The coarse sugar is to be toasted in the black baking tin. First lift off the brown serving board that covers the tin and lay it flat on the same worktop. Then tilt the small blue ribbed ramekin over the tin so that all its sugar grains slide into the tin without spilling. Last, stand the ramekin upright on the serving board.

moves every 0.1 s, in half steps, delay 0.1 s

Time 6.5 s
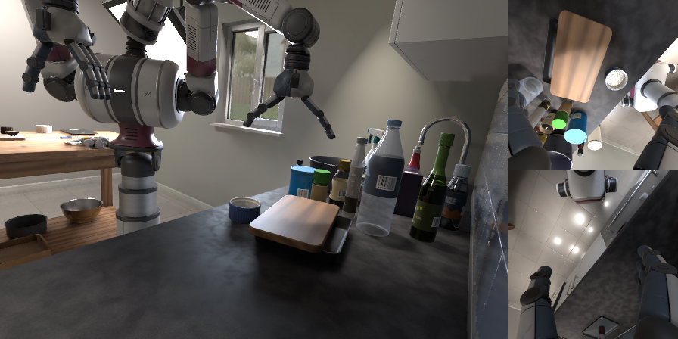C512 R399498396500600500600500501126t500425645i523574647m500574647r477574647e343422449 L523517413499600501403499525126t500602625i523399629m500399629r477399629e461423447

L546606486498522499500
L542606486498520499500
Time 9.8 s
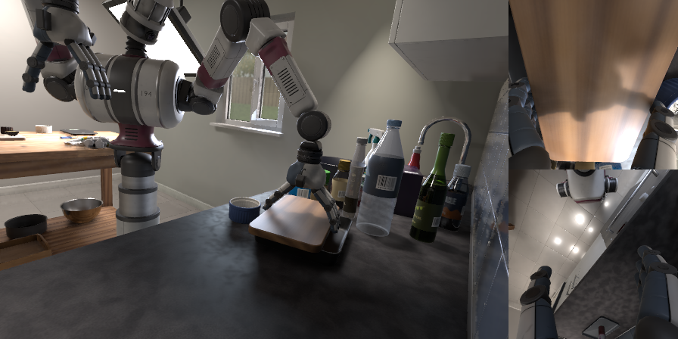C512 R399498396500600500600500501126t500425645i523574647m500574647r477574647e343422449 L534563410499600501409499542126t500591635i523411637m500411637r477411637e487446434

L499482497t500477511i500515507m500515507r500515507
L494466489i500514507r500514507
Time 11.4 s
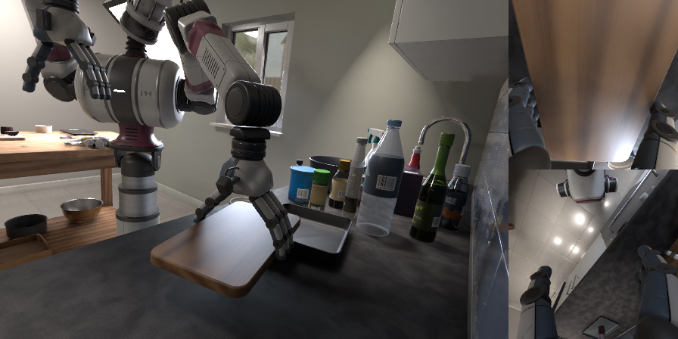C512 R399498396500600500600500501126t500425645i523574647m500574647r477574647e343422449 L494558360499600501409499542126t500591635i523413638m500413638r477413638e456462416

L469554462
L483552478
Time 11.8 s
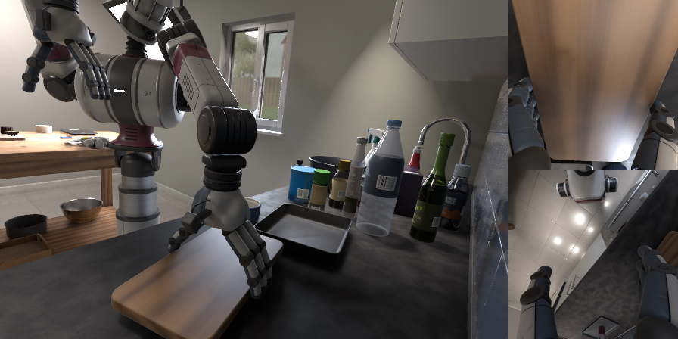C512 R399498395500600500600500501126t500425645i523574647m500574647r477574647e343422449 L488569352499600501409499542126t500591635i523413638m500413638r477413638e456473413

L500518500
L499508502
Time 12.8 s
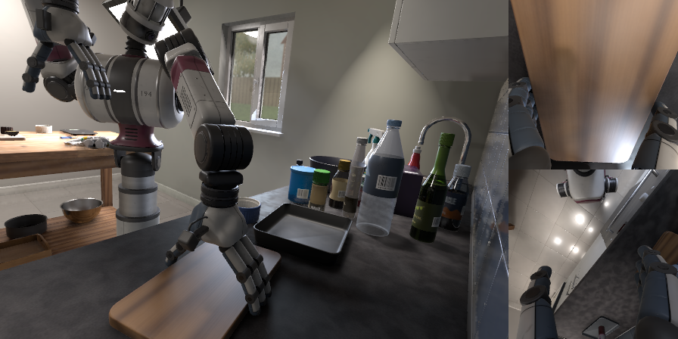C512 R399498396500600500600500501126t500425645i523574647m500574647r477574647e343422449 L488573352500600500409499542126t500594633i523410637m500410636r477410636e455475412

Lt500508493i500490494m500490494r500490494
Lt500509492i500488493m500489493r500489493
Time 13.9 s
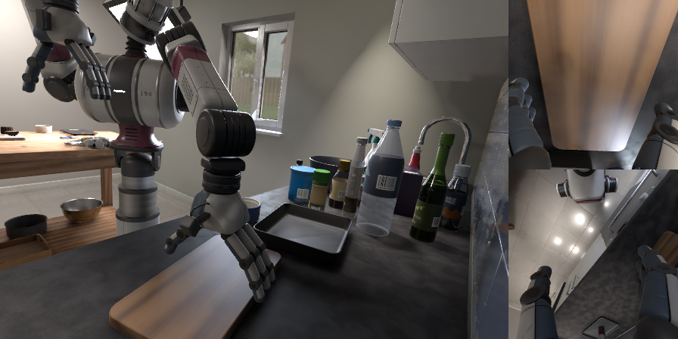C512 R399498396500600500600500500126t500425645i523574647m500574647r477574647e343422449 L488563353499600500409499542126t500593633i523410636m500410636r477410636e455467414

L510424562484500507500t500489508i500512508m500513508r500512508
L516452596477500510500t500488508i500512508m500512508r500512508e518378565
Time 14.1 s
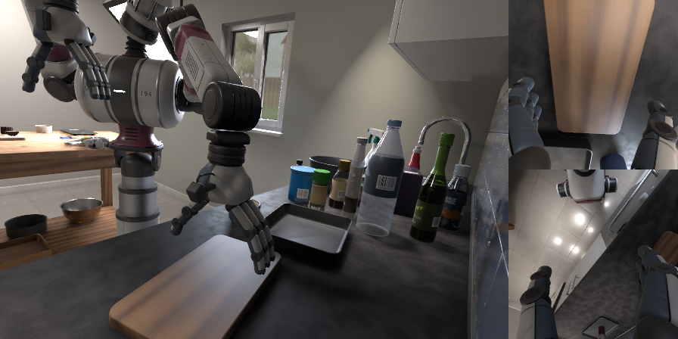C512 R399498396500600500600500501126t500425645i523574647m500574647r477574647e343422449 L489554359497600494409500542126t500587638i523415640m500416640r477416641e454455419

L520478615473500513500t500487507i500513507m500511506r500513506
L522494622473498513500t500488505i500512504m500511504r500513503
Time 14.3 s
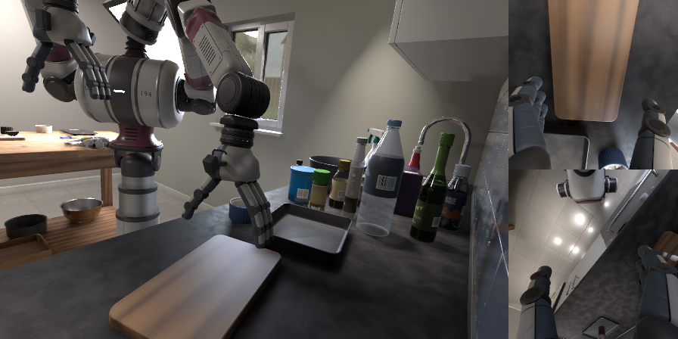C512 R399498396500600500600500500126t500425645i523574647m500574647r477574647e343422448 L491551370492598483409500542126t500580642i523423645m500423645r477424645e459442428

L521502624473498515500t500490503i500511502m500511502r500512501
L520502626471500514500i500506500m500506500r500505500
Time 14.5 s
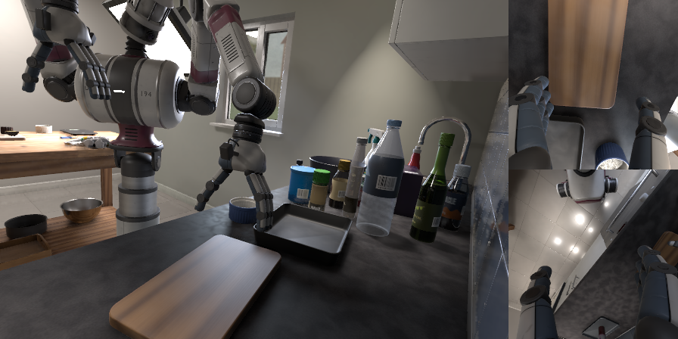C512 R399498396500600500600500500126t500425645i523574647m500574647r477574647e343422448 L493551383487595472409500541125t500573645i523431647m500431647r477433647e474432440

L520502626472500513500t500496500i500505500m500504500r500503500
L519504619474500511500t500497500m500503500
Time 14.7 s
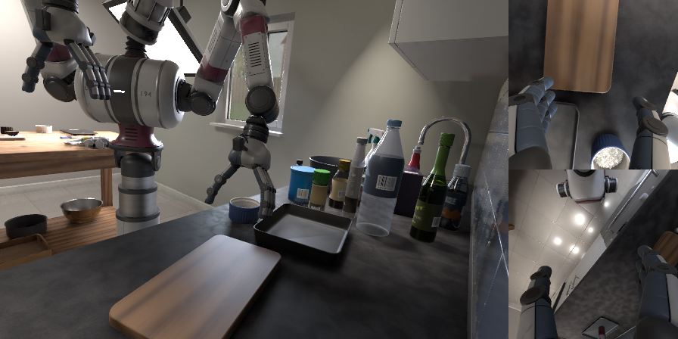C512 R399498396500600500600500500126t500425645i523574647m500574647r477574647e343422449 L496551396483591461409501541119t500571645i523434647m500434647r477435647e495429458

L509504583483500511500t500497500
L502504546493500506500t500496500
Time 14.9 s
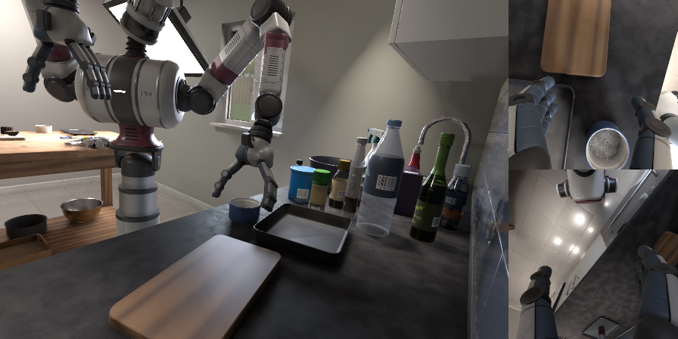C512 R399498396500600500600500500126t500425645i523574647m500574647r477574647e342422448 L496551406479586454409500541116t500569645i523435647m500435647r477435647e509433474

L500506528499502504500t500498500i500502500m500501500r500502500e500496511
L502502522497500503500t500493502i500505501m500505501r500505501e474482484
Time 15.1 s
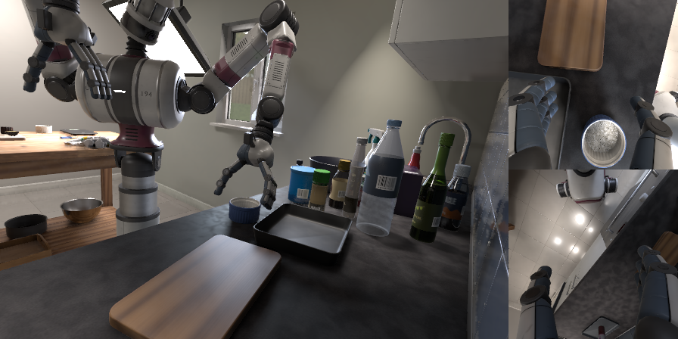C512 R399498396500600500600500500126t500425645i523574647m500574647r477574647e343422449 L496552409478586453409499542113t500567645i523436647m500436647r477436647e510433476

L510498519493498502500t500499500i500501500m500501500r500501500e479484488
L509498521493500502500t500500499i500499500m500499500r500499500e496494505
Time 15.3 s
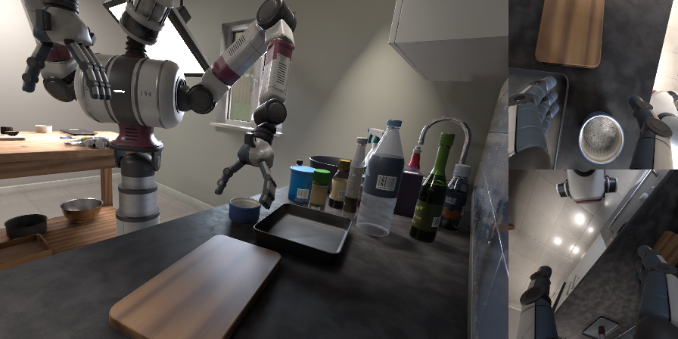C512 R399498396500600500600500501126t500425645i523574647m500574647r477574647e343422449 L497551411478584451409499541108t500564646i523438647m500438647r477438647e508431475

L504502523495500502500e501498509
L504502523495500502500e495496502
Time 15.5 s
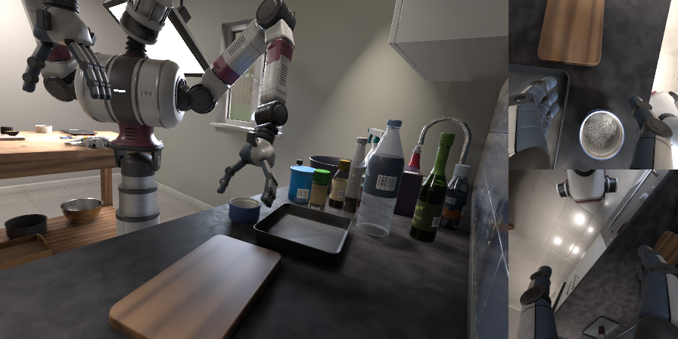C512 R399498396500600500600500500126t500425645i523574647m500574647r477574647e343422449 L497551414477583449409499541111t500565645i523437647m500437647r477437647e508431477

L504500523495500502500e492494499
L503500525495500502500e496496500
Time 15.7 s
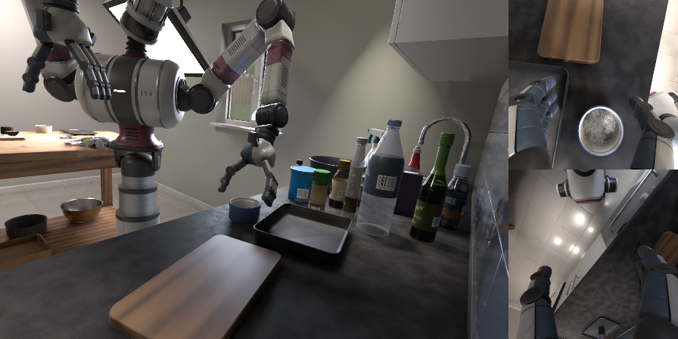C512 R399498396500600500600500500126t500425645i523574647m500574647r477574647e343422449 L498551416476582447409499541112t500566645i523437647m500436647r477437647e508430477

L507504548488500504500e500498506
L513508578479500509500e507506505
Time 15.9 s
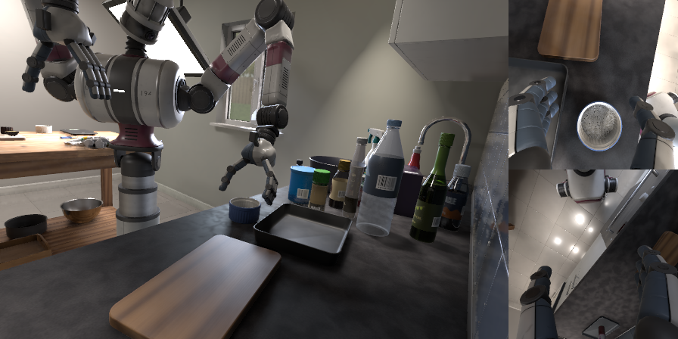C512 R399498396500600500600500501126t500425645i523574647m500574647r477574647e343422449 L498552421475579444409500541112t500566645i523437647m500436647r477437647e507430477

L515512579479500509500e515514495
L509516559487500506500e519522484
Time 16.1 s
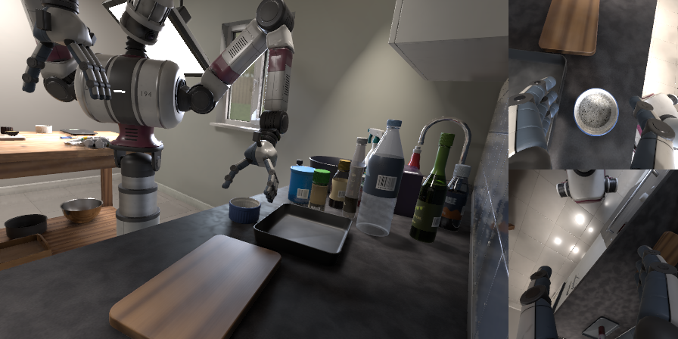C512 R399498396500600500600500500126t500425645i523574647m500574647r477574647e343422449 L500553429472573438409500541112t500566645i523437647m500436647r477437647e509432477

L505516532494500504500e513518477
Le502512477
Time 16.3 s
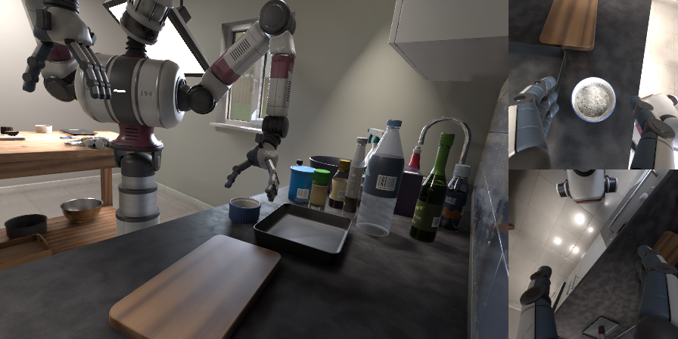C512 R399498396500600500600500500126t500425645i523574647m500574647r477574647e343422449 L500554433471571436409500541112t500566645i523437647m500436647r477437647e511434475

L499502502
L499500502500500500500
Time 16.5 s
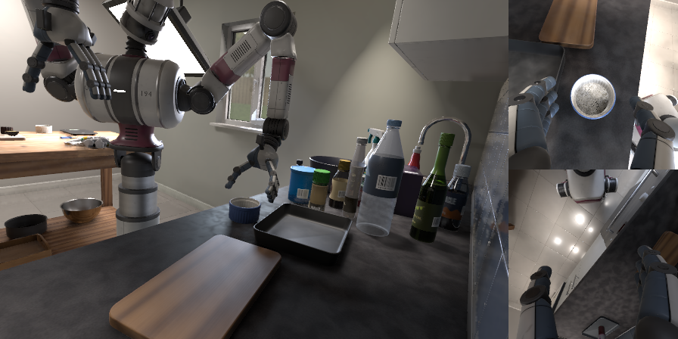C512 R399498396500600500600500501126t500425645i523574647m500574647r477574647e343422449 L500554433471571436409500541112t500566645i523437647m500436647r477437647e510434473

L499500502
hold
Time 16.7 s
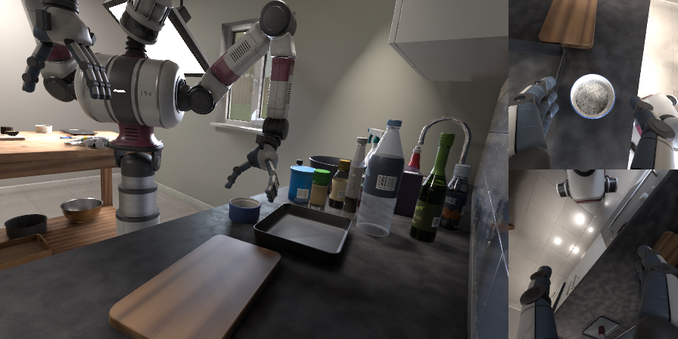C512 R399498396500600500600500500126t500425645i523574647m500574647r477574647e343422449 L500554434471571435409500541112t500566645i523437647m500436647r477437647e510434474

Lt500498500i500501500m500500499r500501500
L497510492t500494500i500504500m500504500r500504500e500508478
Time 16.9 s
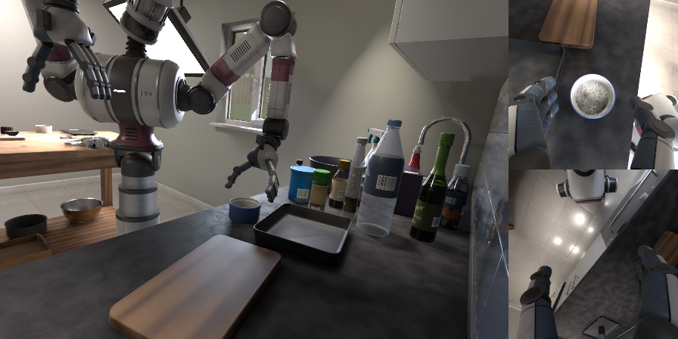C512 R399498396500600500600500500126t500425645i523574647m500574647r477574647e343422449 L500554434471571436409500541111t500565645i523437647m500436647r477437647e510434474

L493522484t500495500m500504500e503520458
L494536483t500499500i500499500m500501500r500499500e511534450
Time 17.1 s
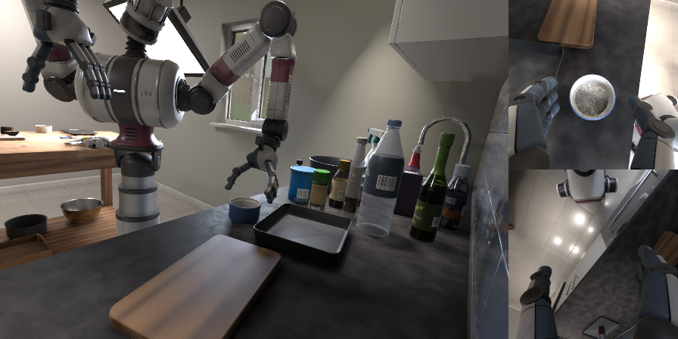C512 R399498396500600500600500501126t500425645i523574647m500574647r477574647e343422449 L500557432471571436409500541105t500562645i523440647m500439647r477440647e511436469

L494546487t500492502i500503501m500504501r500503501e518546453
L497544492t500499500i500502500m500502500r500502500e521546467
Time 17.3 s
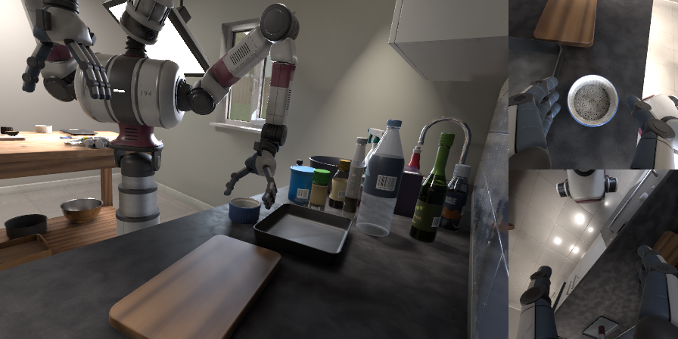C512 R399498396500600500600500501126t500425645i523574647m500574647r477574647e343422449 L499562431471571436409500541103t500561645i523439647m500440647r477439647e513441464

L499534497t500493501i500505500m500504500r500505500e521536485
L500522500t500503499i500499499m500499499r500499499e515522495
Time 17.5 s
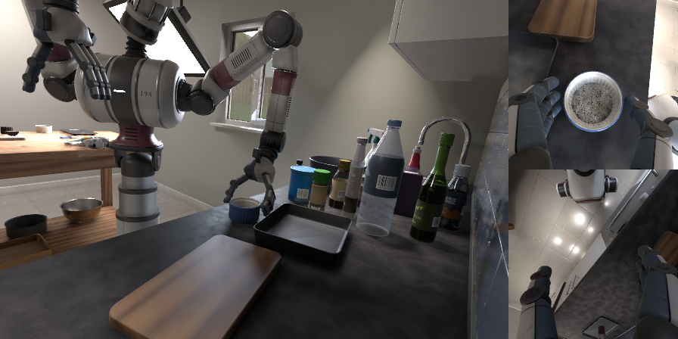C512 R399498396500600500600500501126t500425645i523574647m500574647r477574647e343422449 L499565430471571436409500541098t500558646i523442647m500442647r477442647e515445462

Lt500498500i500501500m500501500r500501500
L500502500t500503500i500499500m500499500r500499500
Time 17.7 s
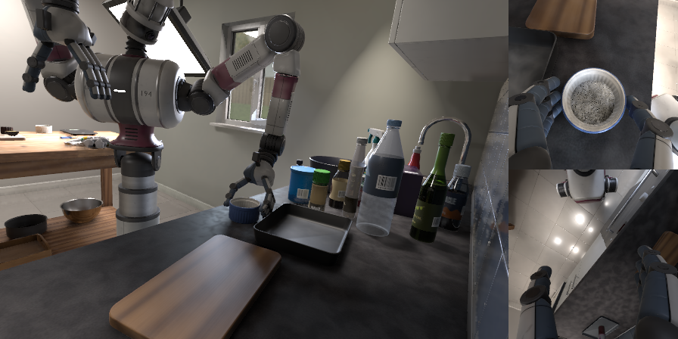C512 R399498396500600500600500500126t500425645i523574647m500574647r477574647e343422449 L499567430471571436409500541099t500558646i523442647m500442647r477442647e516446462

L500500500t500502500
hold
hold
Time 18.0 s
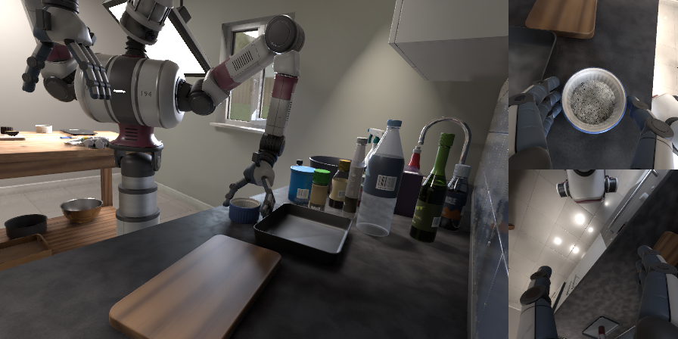C512 R399498396500600500600500500126t500425645i523574647m500574647r477574647e343422449 L499567430471571436409500541101t500560646i523442647m500442647r477442647e516446462

Lt500498500i500501500m500501500
Lt500490500i500509500m500509500r500509500
Lt500488500i500511500m500511500r500511500
Li500511500m500511500r500511500
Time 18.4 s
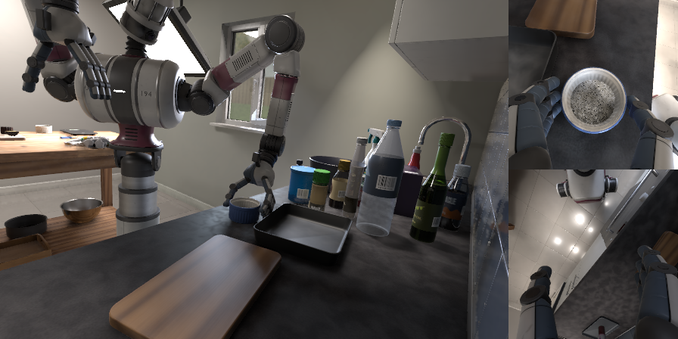C512 R399498396500600500600500500126t500425645i523574647m500574647r477574647e343422449 L499567430471571436409500541091t500555646i523446647m500446647r477446647e516446462

Li500511500m500511500r500511500
Lt500507500i500499500m500499500r500511500
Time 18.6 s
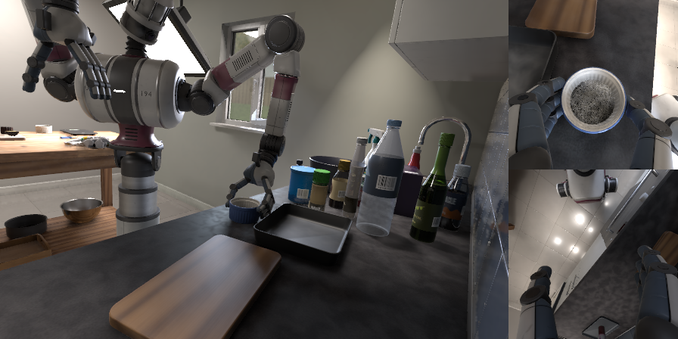C512 R399498396500600500600500500126t500425645i523574647m500574647r477574647e343422449 L499567430471571436409500541084t500552646i523452647m500450647r477453647e516446462

Lt500503500i500499500m500500499r500499500
Lt500488500i500503500m500504500r500501500
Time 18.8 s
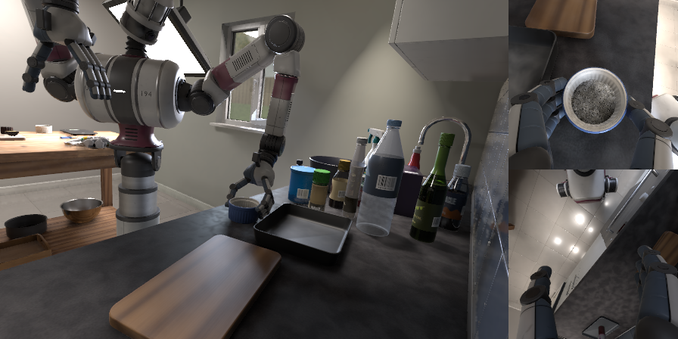C512 R399498396500600500600500500126t500425645i523574647m500574647r477574647e343422449 L499567430471571436409500541086t500556646i523453647m500451647r477457647e516446462

Lt500476499i500512499m500512500r500508499
Lt500469496i500518498m500518499r500516498
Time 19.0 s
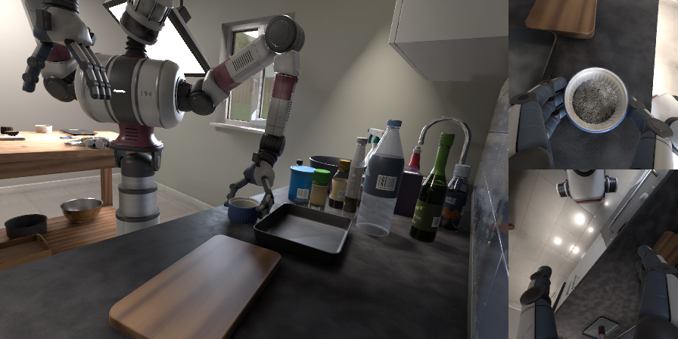C512 R399498396500600500600500501126t500425645i523574647m500574647r477574647e343422449 L499567430471571436409500541083t500552646i523453647m500452646r477456647e516446462

Lm500519499r500517498
L500486500t500470496i500519498m500520498r500518498
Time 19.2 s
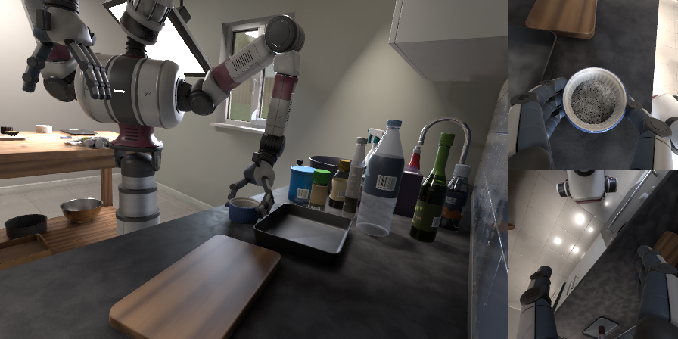C512 R399498396500600500600500501126t500425645i523574647m500574647r477574647e343422449 L499567430471571436409500541081t500551645i523454647m500452646r477457647e516446462

L500466500r500517498
L503448499505500498500
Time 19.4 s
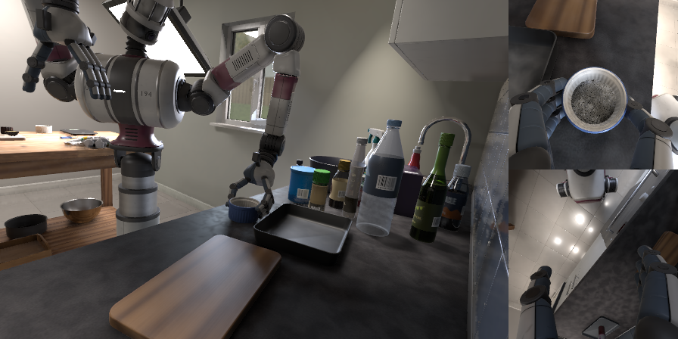C512 R399498396500600500600500500126t500425645i523574647m500574647r477574647e343422449 L499565430471571436409500541081t500551645i523454647m500453646r477457647e513443462

L507438498516500493500m500519499e404428465
L517440496524500488500e377430446
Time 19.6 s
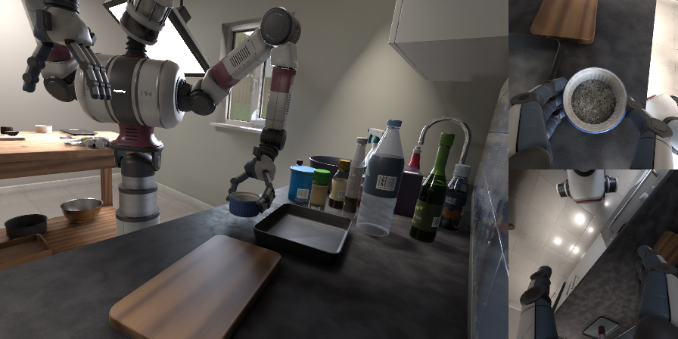C512 R399498396500600500600500500126t500425645i523574647m500574647r477574647e343422449 L500559430472573438409500541081t500551645i523454647m500453646r477457647e504435459

L529450492531500486500e376446450
L544462491534500485500e393468455
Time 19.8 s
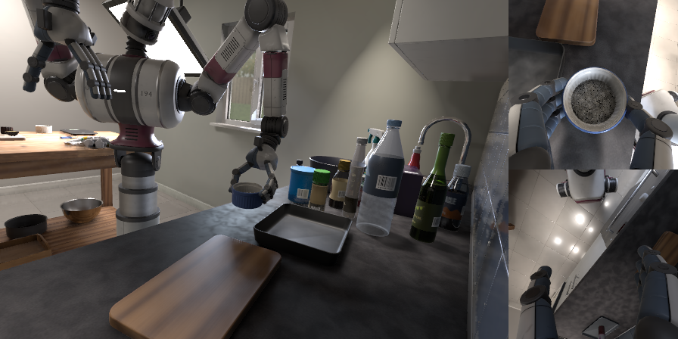C512 R399498396500600500600500501126t500425645i523574647m500574647r477574647e343422449 L502553430476580446409500541081t500551645i523454647m500453646r477457647e490429454

L557474490534500483500e411492448
L567486487534500483500e434514444
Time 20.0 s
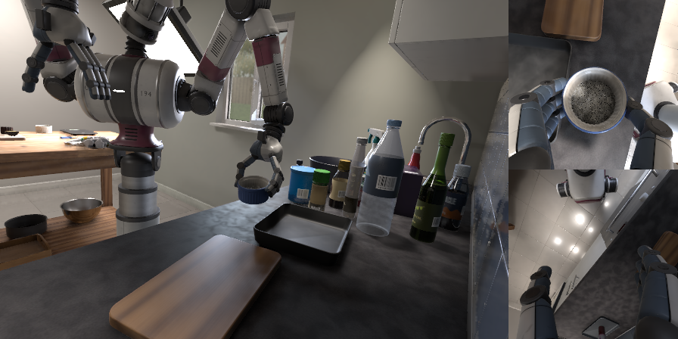C512 R399498396500600500600500500126t500425645i523574647m500574647r477574647e343422449 L507550429480588457409500541081t500551645i523454647m500453646r477457647e481428448

L577494485534500485500e455530444
L584496483534500485500e468544438
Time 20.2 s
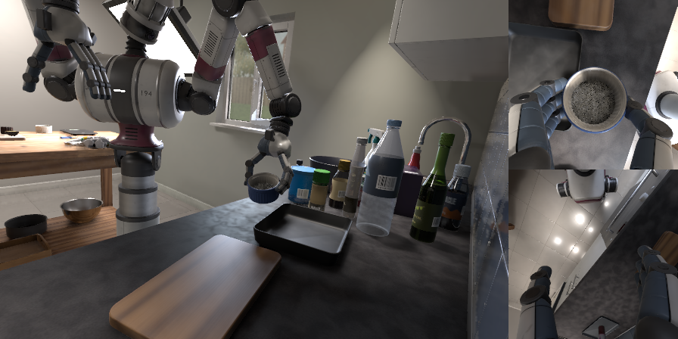C512 R399498396500600500600500501126t500425645i523574647m500574647r477574647e343422449 L515549428486594469409500541081t500551645i523454647m500453646r477457647e476431442

L587498484534498483500e475558432
L584498483534498483500e479568432
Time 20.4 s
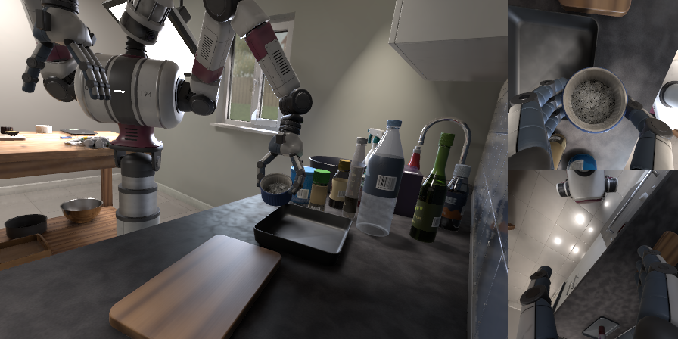C512 R399498396500600500600500500126t500425645i523574647m500574647r477574647e343422449 L524548427491598481409499541081t500551645i523454647m500453646r477457647e473437434

L578498481534500483500e483574438
L568500479534500483500e483574444
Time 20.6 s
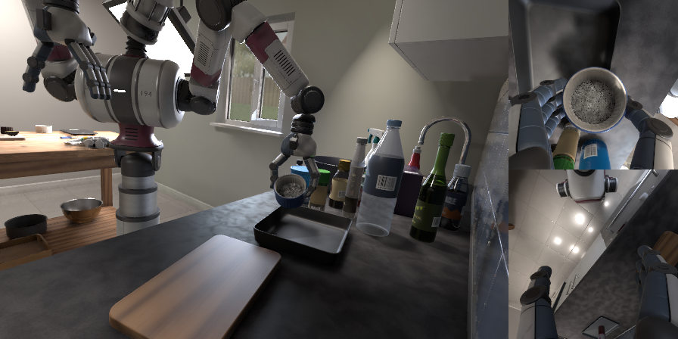C512 R399498396500600500600500501126t500425645i523574647m500574647r477574647e343422449 L533548425496600494409499541081t500551645i523454647m500453646r477457647e471445428

L557500481534500483500e483574450
L537500482532500483500e472572455
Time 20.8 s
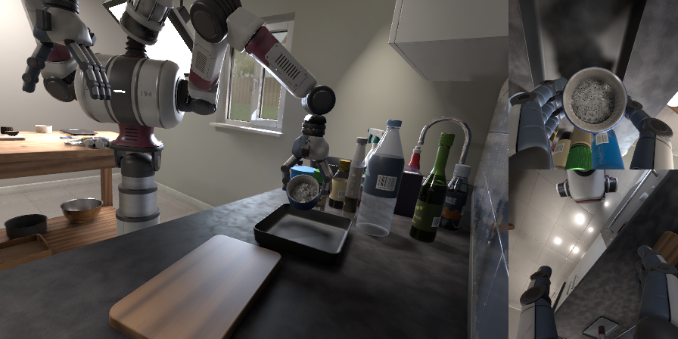C512 R399498396500600500600500501126t500425645i523574647m500574647r477574647e343422449 L540549423502600507409499541081t500551645i523454647m500453646r477457647e470453422

L519500484532500483500
L505500482534500483500
